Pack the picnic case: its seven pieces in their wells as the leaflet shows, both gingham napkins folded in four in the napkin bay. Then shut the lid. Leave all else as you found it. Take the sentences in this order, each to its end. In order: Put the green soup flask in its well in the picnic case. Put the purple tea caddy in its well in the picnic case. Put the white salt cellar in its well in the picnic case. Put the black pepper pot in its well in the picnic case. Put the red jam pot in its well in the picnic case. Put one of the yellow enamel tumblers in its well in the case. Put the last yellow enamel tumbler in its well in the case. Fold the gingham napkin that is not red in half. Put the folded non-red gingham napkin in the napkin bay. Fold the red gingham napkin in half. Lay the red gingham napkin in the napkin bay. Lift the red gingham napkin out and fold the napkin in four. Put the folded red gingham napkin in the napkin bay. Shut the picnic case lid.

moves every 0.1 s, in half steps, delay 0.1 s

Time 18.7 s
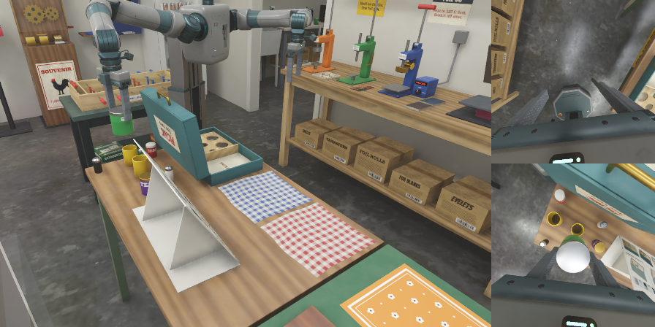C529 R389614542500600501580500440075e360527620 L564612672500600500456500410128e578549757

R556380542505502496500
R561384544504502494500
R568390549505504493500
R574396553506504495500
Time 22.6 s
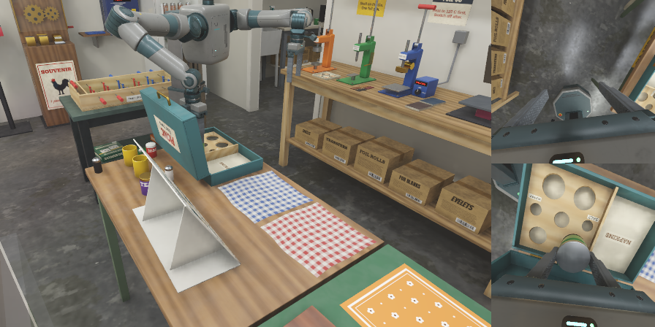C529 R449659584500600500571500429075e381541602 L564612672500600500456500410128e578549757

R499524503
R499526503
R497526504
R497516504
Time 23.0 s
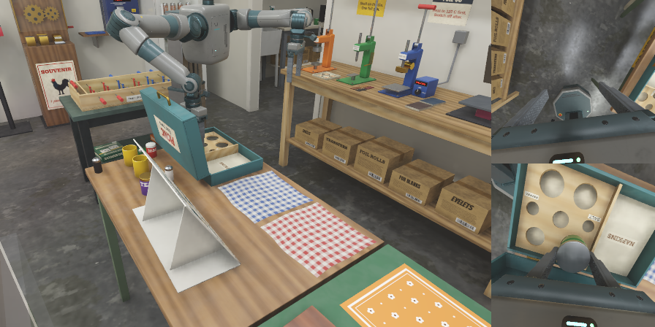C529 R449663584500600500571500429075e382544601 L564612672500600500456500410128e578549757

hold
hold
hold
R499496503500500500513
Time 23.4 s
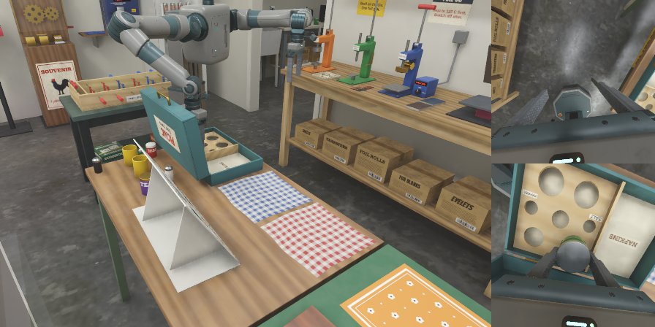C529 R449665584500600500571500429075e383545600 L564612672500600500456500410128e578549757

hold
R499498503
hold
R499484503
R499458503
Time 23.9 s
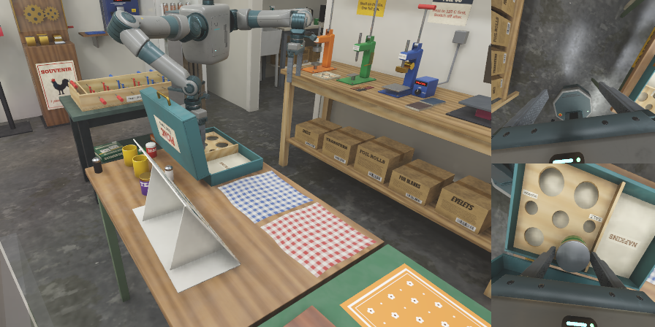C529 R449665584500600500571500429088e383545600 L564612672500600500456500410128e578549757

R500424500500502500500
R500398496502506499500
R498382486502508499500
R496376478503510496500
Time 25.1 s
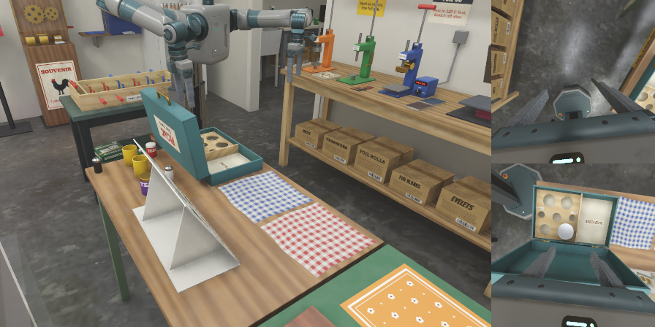C529 R443607567510599506551500414088e370521614 L564612672500600500456500410128e578549757

R452406432506528488500
R444416425504528489500
R436438418504524489500
R429466412502518490500
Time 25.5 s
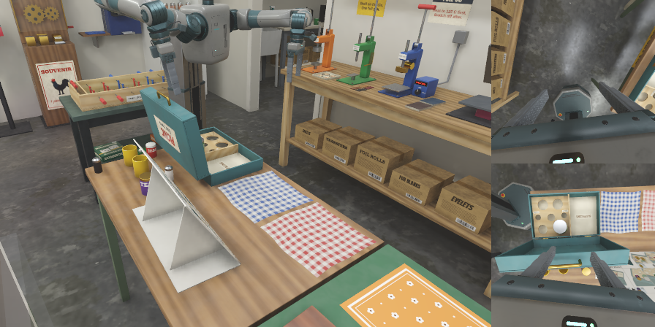C529 R435593556517598507538500407088e369519616 L564612672500600500456500410128e578549757

R427502413501510493500
R427536417500506496500
R436568426500506500500
R447590435499510503500
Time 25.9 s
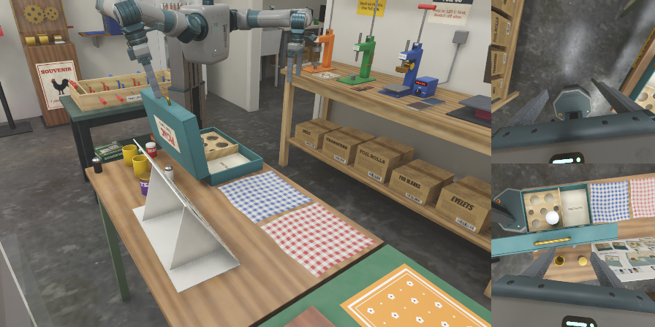C529 R423594540523597508531500405088e370525613 L564612672500600500456500410128e578549757

R457606443497516504500
R465614450495524504500
R472618456496530506500
R476620458496536506500
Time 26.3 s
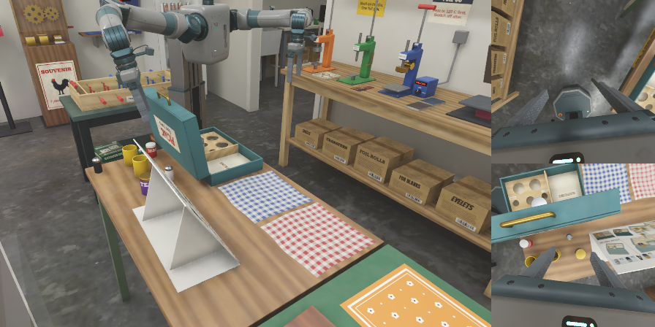C529 R415615528522597505518500402088e375536606 L564612672500600500456500410128e578549757

R482622462499540507500
R485624463498542505500
R486624467498542505500
R488624470498542505500
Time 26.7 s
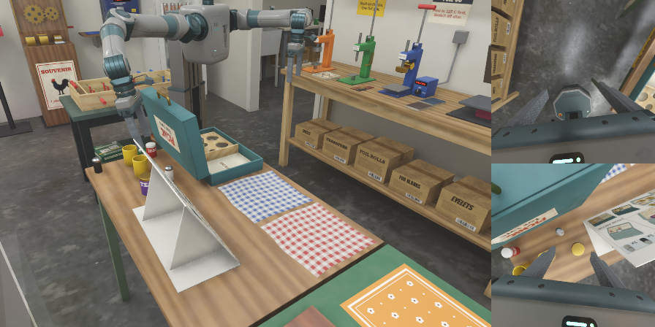C529 R412638521519598500493501400088e380546601 L564612672500600500456500410128e578549757

R493610477498536505500
R497592484498528505500
R498562492497518504500
hold
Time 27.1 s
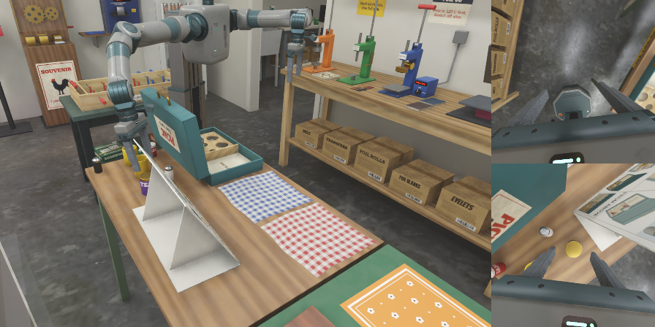C529 R411655517517599496475500403088e385556598 L564612672500600500456500410128e578549757

hold
R500498504
R500498504500500500500
R499498503
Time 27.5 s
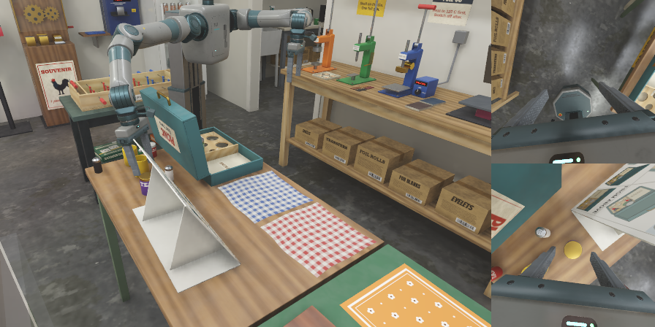C529 R411656517516599495473500404088e385556598 L564612672500600500456500410128e578549757

hold
hold
R502520504499500498496
R504542503
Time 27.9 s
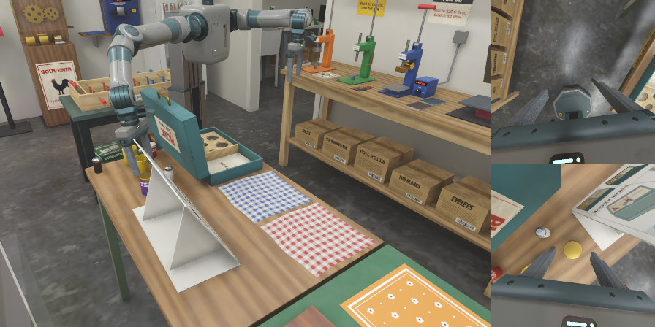C529 R411657517516599495473500404088e386557598 L564612672500600500456500410128e578549757

R505560502
R504560500
R503550501
R501536502
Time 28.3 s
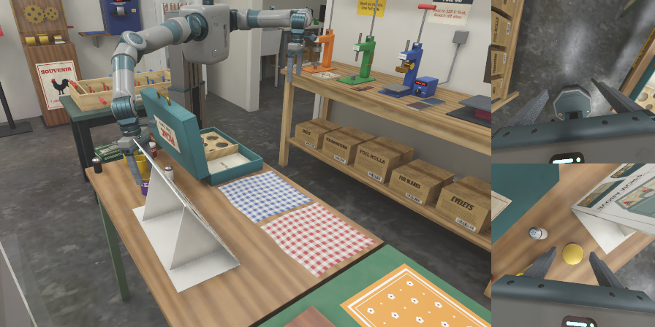C529 R412667516517598496473500404084e389563597 L564612672500600500456500410128e578549757

R499518503
R500508504
R500500504
hold
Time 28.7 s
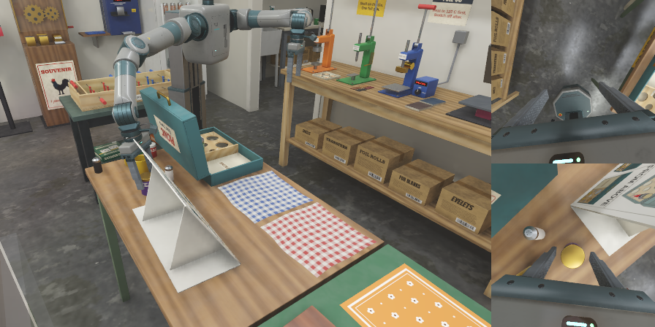C529 R412671516517598495473500404084e391567596 L564612672500600500456500410128e578549757

hold
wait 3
R498496505
hold
hold
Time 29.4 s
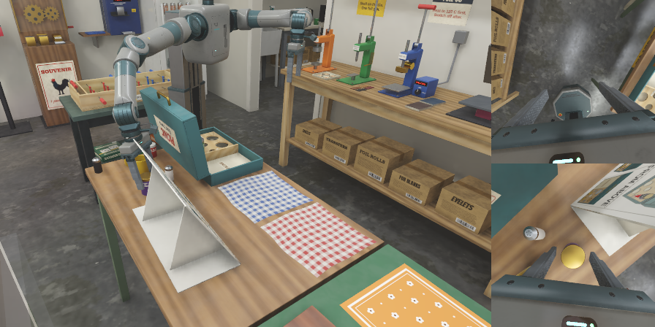C529 R412671517517598495473500404084e390567596 L564612672500600500456500410128e578549757

hold
R499496503500500500460
R499496503500500500460
R499496503500500500460
R500496504500500500460
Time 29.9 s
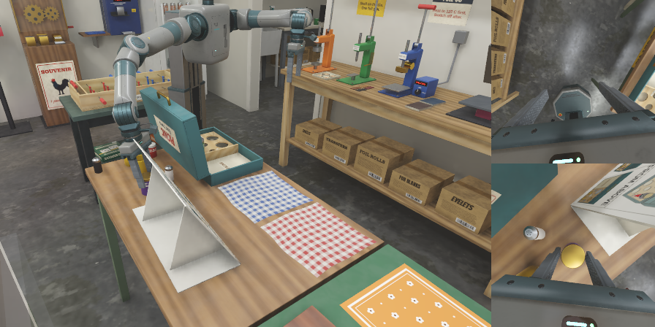C529 R412671516517598496473500404053e391567596 L564612672500600500456500410128e578549757

R500494504500500500490
R500482504500500500490
R499462503500502500490
R499430503500506500500
R500402504500514500500
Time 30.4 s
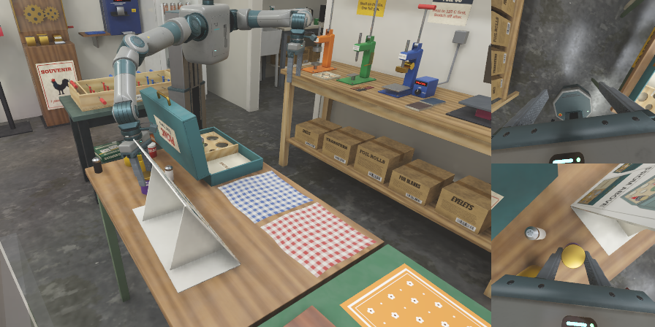C529 R412669516517599496473500404053e390565596 L564612672500600500456500410128e578549757

R498378505500520500500
R501366506500524500500
R503362507500526500500
R507360510500528500500
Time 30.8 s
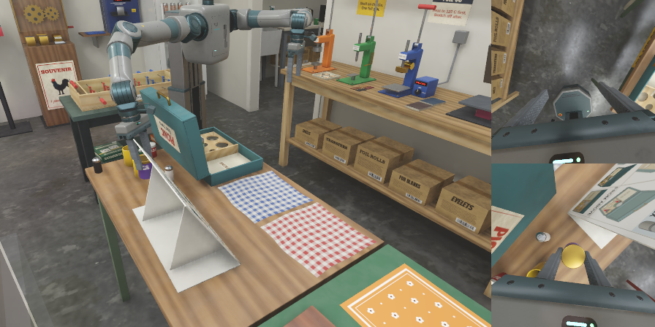C529 R412650517515599494463500407053e383552599 L564612672500600500456500410128e578549757

R511362513500530500500e474448519
R516362515502530499500e481450520
R522364518499530498500e483450519
R527366525498530496500
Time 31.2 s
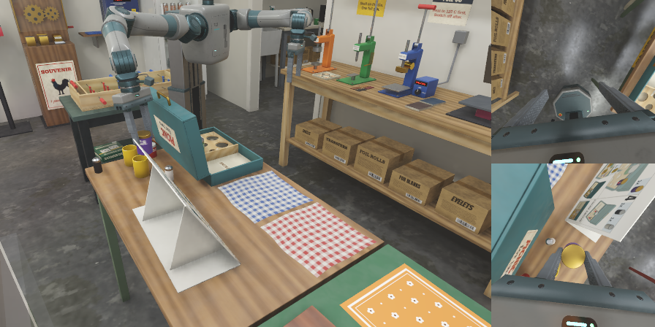C529 R414626518514599491447500415053e378540604 L564612672500600500456500410128e578549757

R538370533497530495500
R546376540497532493500
R558386547495532494500
R569396556494532492500
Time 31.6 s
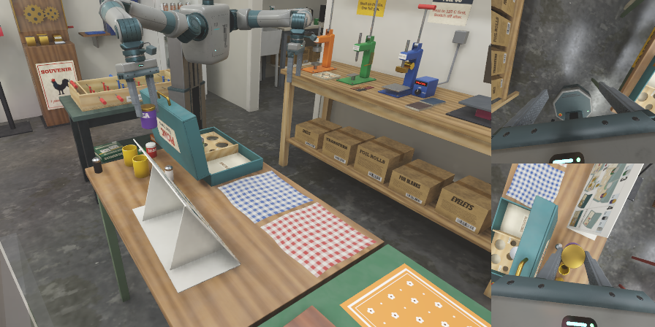C529 R422600523514598486430500429053e374524611 L564612672500600500456500410128e578549757

R581412568492530493500
R586430577492530493500
R587456589495532494500
R585480599500534496500
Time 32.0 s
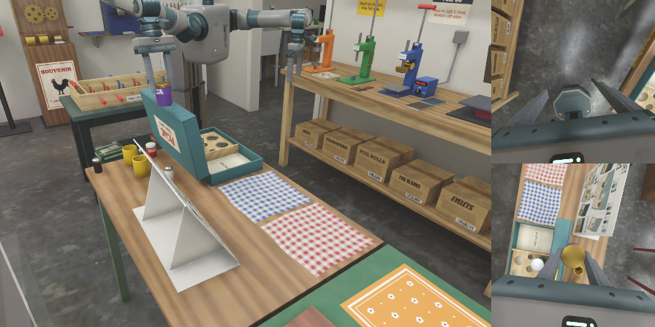C529 R434587533514597479419499442053e373514616 L564612672500600500456500410128e578549757

R573514607506536499500e527456509
R555542611512536503500
R533570611518538505500
R512584609520538506500
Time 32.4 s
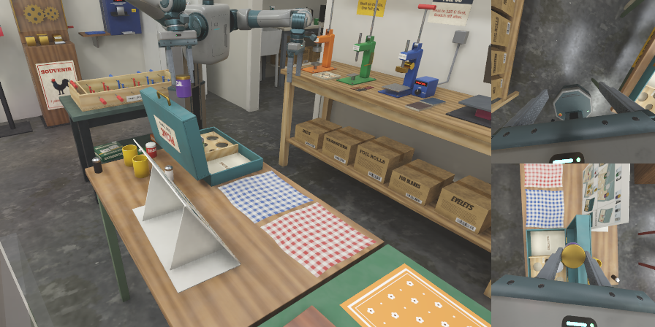C529 R448587551509597478408500461053e377504619 L564612672500600500456500410128e578549757

R496594606522538505500
R484596601519536502500
R474598599513536500500
R469596597509536500500
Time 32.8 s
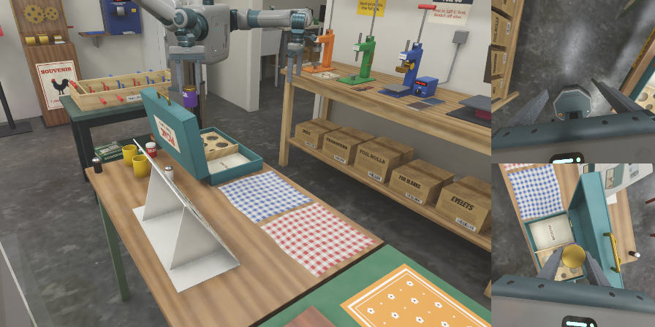C529 R448604569502599488401500484053e380502619 L564612672500600500456500410128e578549756

R464594595504538500500
R460592592500538500500
R456592590496538502500
R456594590495538503500e519518475
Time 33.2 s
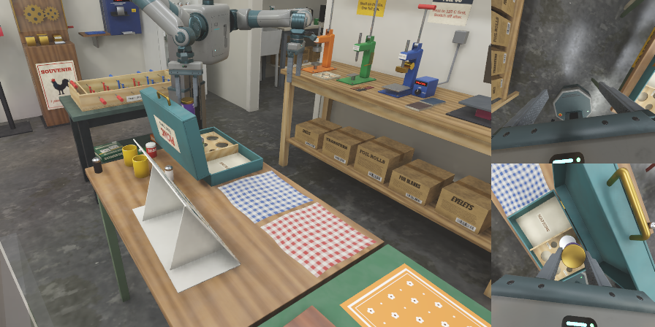C529 R443621585500600491400500507053e382500619 L564612672500600500456500410128e578549757

R456596588492538502500e508546465
R457598582492538502500
R462604569490534503500
R469606555492530502500
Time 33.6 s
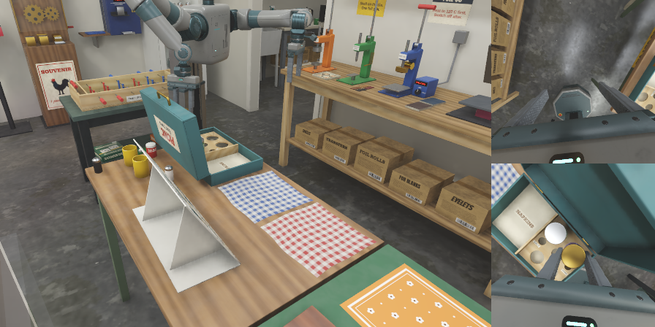C529 R435639600496599487404500529053e383506614 L564612672500600500456500410128e578549756

R483598535495520503500
R493580517496510502500
R497548508
R497520504
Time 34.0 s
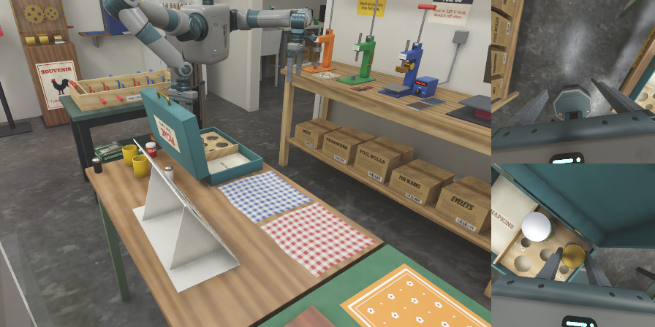C529 R431658607493599484409500542053e382528604 L564612672500600500456500410128e578549757

hold
R499498503
hold
R501500502
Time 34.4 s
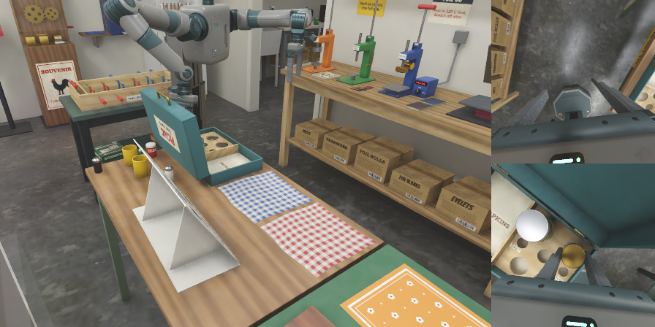C529 R431660607493598484409500542053e382529604 L564612672500600500456500410128e578549757

R501508502
R504516503
R502518504
R502518504
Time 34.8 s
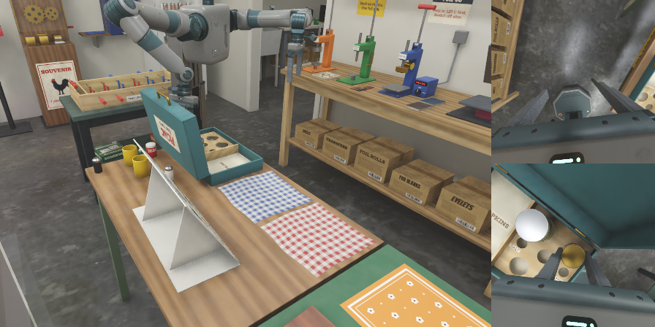C529 R431662607493598484409500542053e382532603 L564612672500600500456500410128e578549756

R499520503
R499526503
R499528503
R500526504
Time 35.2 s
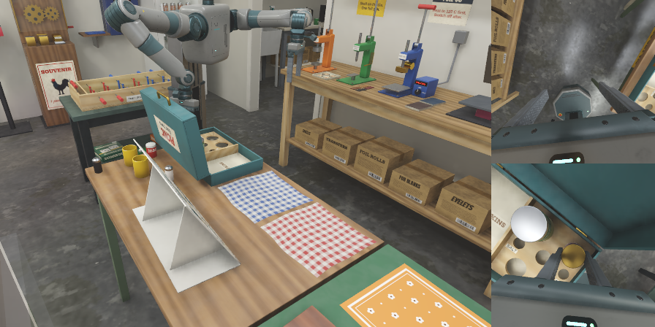C529 R432665607493598484409500542053e383535602 L564612672500600500456500410128e578549757

R499516503
hold
hold
R499500503500500500513
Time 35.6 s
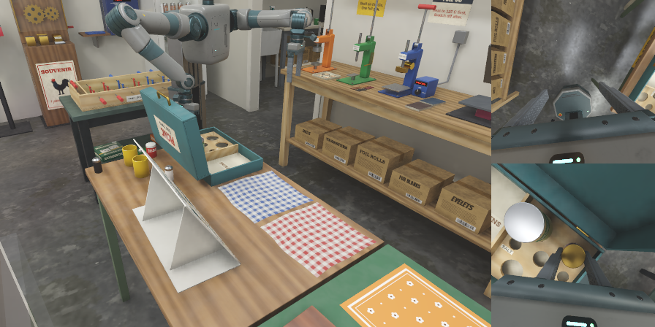C529 R432669607493598484409500542053e383539601 L564612672500600500456500410128e578549757

hold
hold
hold
R499492503
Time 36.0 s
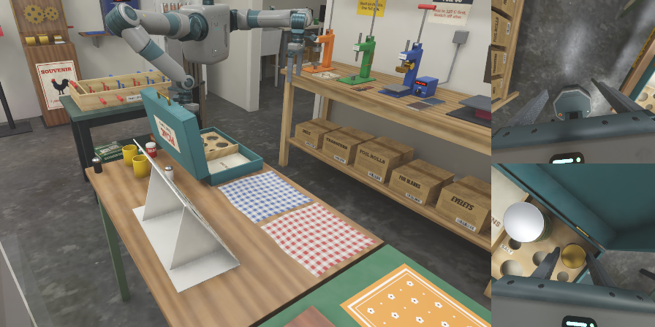C529 R431669607492598484409500542066e383539601 L564612672500600500456500410128e578549756

R499470503
R500440500
R505408491505508497500e496406529
R509388482511516495500e498380541
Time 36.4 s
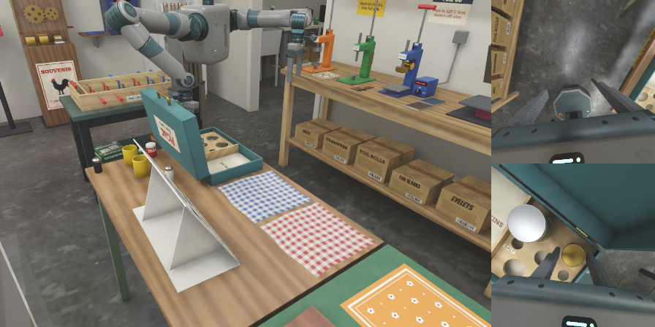C529 R432665607493598484409500542066e382535602 L564612672500600500456500410128e578549757

R513380467514526491500e500372551
R517380456517530490500e498382556
R517380448516532488500e493402559
R516382441516532488500e479432554
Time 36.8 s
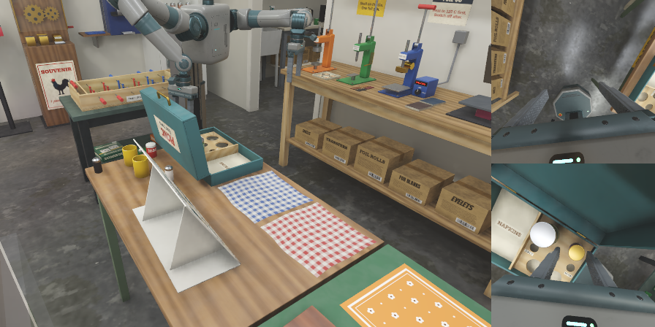C529 R433645602495600492416500554066e382513611 L564612672500600500456500410128e578549757

R512382441514530487500
R505384440514528487500
R496384440510524489500
R488386437509522491500
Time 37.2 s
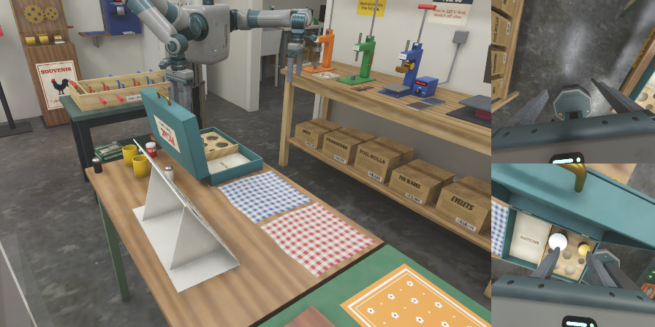C529 R436624591502600501427500569066e377502621 L564612672500600500456500410128e578549756

R476388436506518495500
R470392432505514496500
R458398427501510497500
R449408422502508499500e490506503
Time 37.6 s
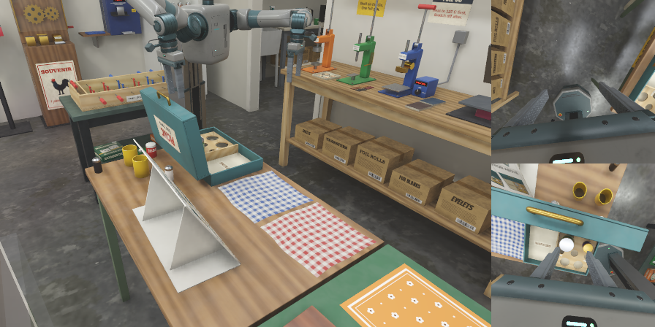C529 R432602577507600505436500577066e371499628 L564612672500600500456500410128e578549757

R439432414500508500500e497518488
R433460406e502530472
R434506405500504500500e509546458
R443546410500504500500e513562445
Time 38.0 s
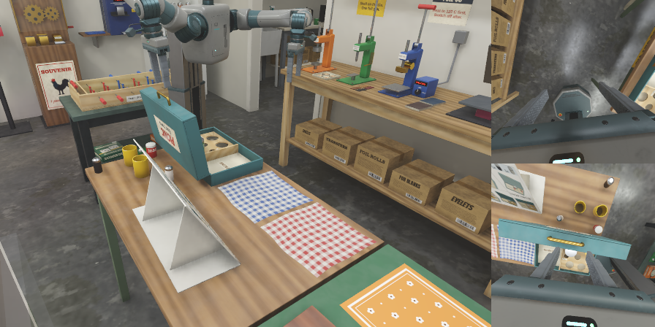C529 R423591563508600506439500580066e370501627 L564612672500600500456500410128e578549757

R458586422502504499500
R475606434503504496500
R492620451504502494500
R505624460505500491500
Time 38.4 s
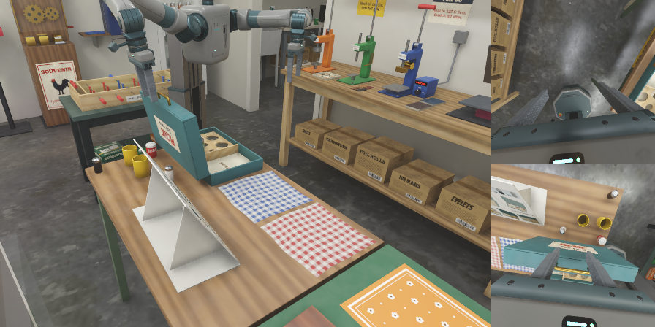C529 R415606547511599508441500581066e372517615 L564612672500600500456500410128e578549757

R514628469506500490500
R523628474507502488500
R528628480507502488500
R530626483507502488500
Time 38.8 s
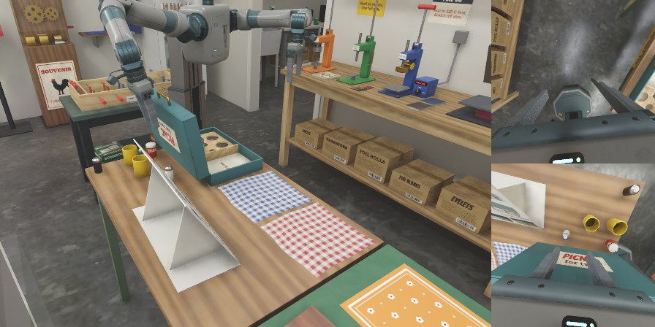C529 R417625541517598512442500581066e375530608 L564612672500600500456500410128e578549757

R533624486507500488500
R532620489507500488500
R529604495506502490500
R521580501504502494500
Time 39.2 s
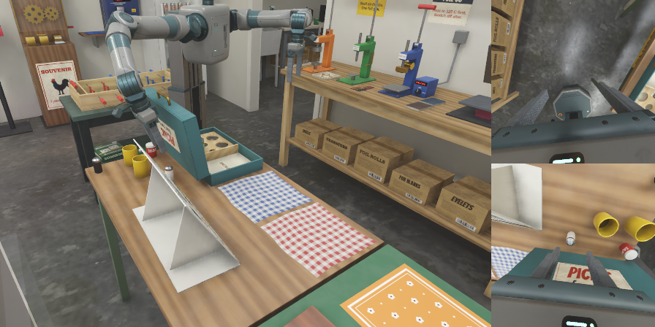C529 R423651538526595519442500581066e384552599 L564612672500600500456500410128e578549757

R512546503
R504518505499500498500
hold
hold
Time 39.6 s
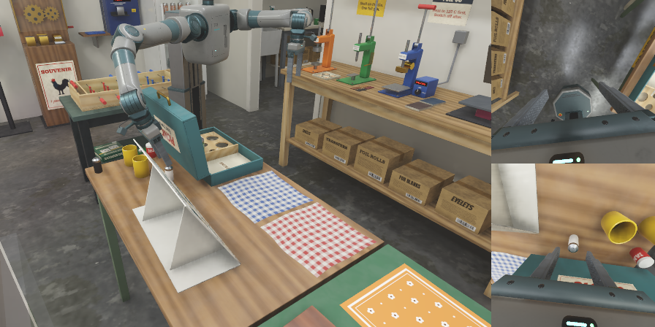C529 R426659538528594520443500582066e386557598 L564612672500600500456500410128e578549757

hold
R504520505500502500496
R509544509
R512562512
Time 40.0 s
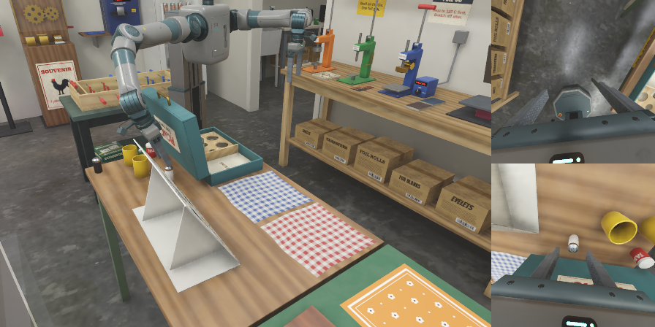C529 R426661538528594520443500582062e386559598 L564612672500600500456500410128e578549757

R512562512
R510550511
R507538510
R504520505
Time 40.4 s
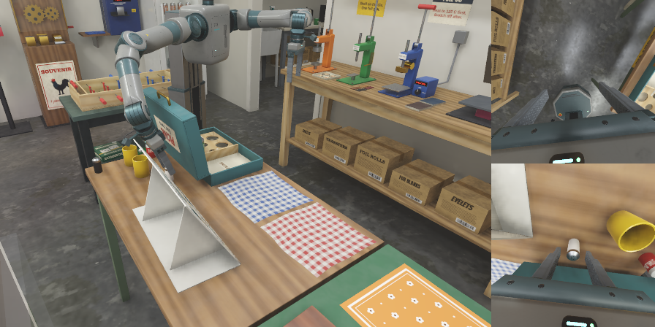C529 R428671539528594520443499582062e388564597 L564612672500600500456500410128e578549757

hold
R499498503
hold
hold
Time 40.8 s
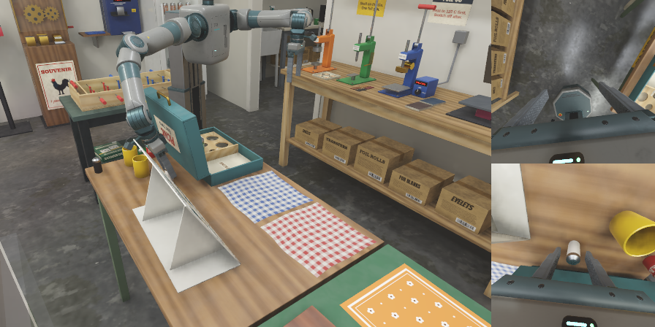C529 R429674539528594520443500582062e389566597 L564612672500600500456500410128e578549757

R499496503498500501460
R499496503498500501460
R499496503500500500460
R499498503499500498469
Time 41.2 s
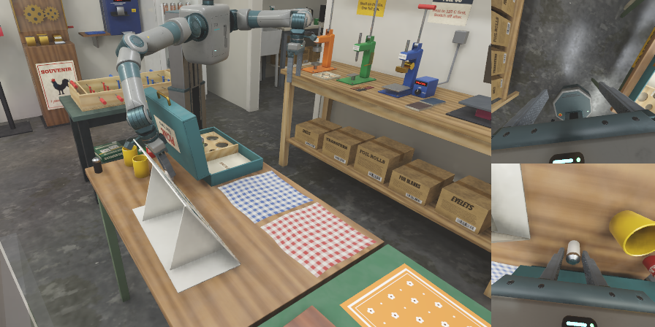C529 R429674540528594519443500582031e389565597 L564612672500600500456500410128e578549757

R499494503
R499482503
R495466504500498500500
R485438510502494499500
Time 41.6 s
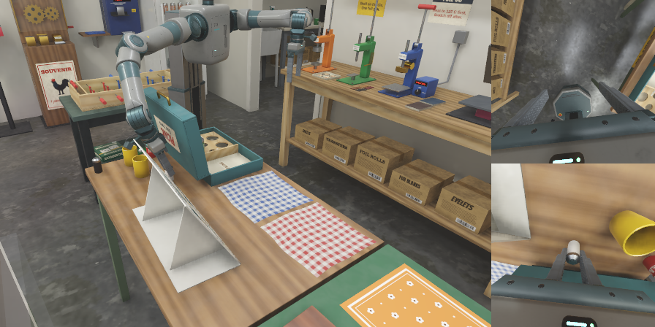C529 R429673539528594519443501582031e388563597 L564612672500600500456500410128e578549757

R469416515503490496500
R452398521503486496500
R440390527505484496500
R433386532505482496500e463430524
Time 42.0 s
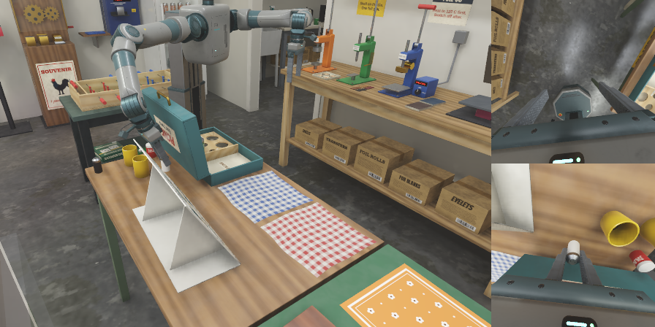C529 R424661541528594521439501579031e385555598 L564612672500600500456500410128e578549757

R431386533503480496500
R436386533501480497500
R439384534500480500500
R448378531497478504500
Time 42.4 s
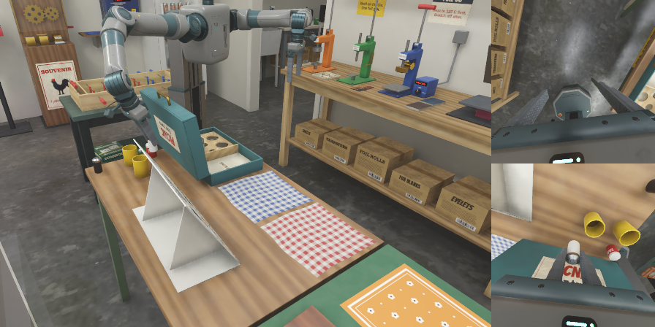C529 R413641546528593526430501572031e377540604 L564612672500600500456500410128e578549757

R459374531496476506500
R474372528491474509500
R486370527487474511500
R503372525484472512500
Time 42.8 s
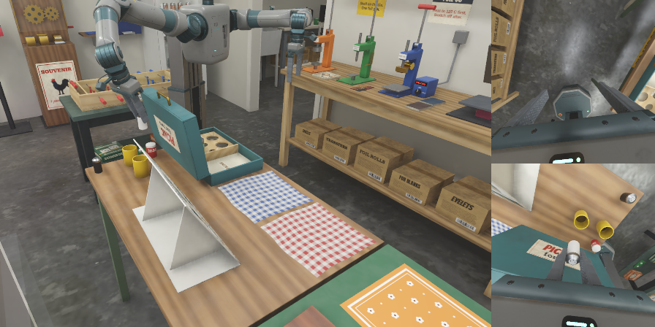C529 R405617551519595525420501560031e372520614 L564612672500600500456500410128e578549757

R518374524481472511500
R537380527479470512500e504422545
R553388528477468511500
R572406534477464509500
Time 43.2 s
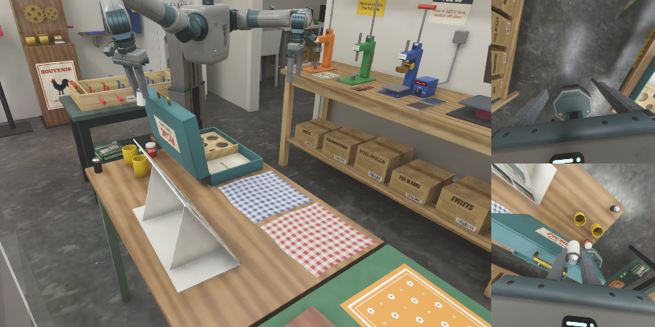C529 R407597555509598517412500547031e372508621 L564612672500600500456500410128e578549757

R585426539481462507500
R600456547487460504500
R609484552492460502500
R612516557497460499500
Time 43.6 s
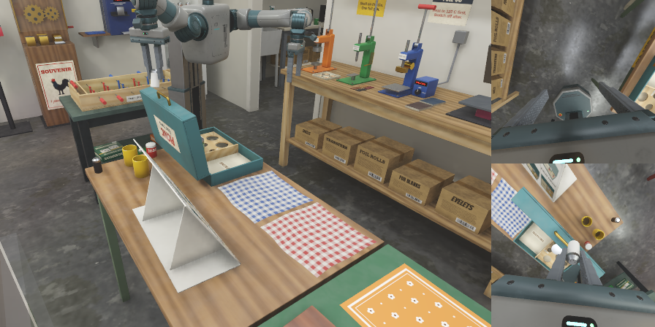C529 R422584561501600506403499525031e375497627 L564612672500600500456500410128e578549757

R608538559504462498500
R603556562507464497500
R596568561512466497500
R588578560513466498500
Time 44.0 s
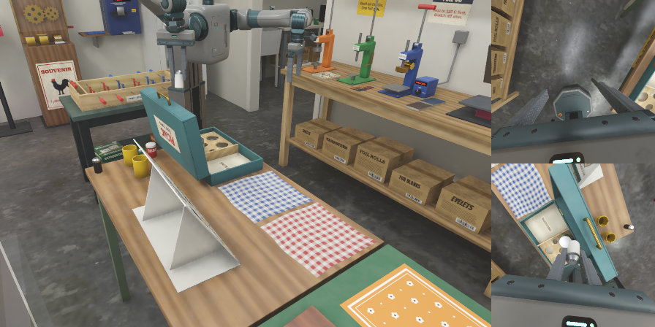C529 R441589571499600506400499501031e381497622 L564612672500600500456500410128e578549756

R582586556515466499500
R574592553516464501500
R566598550516464501500
R556604548514462502500
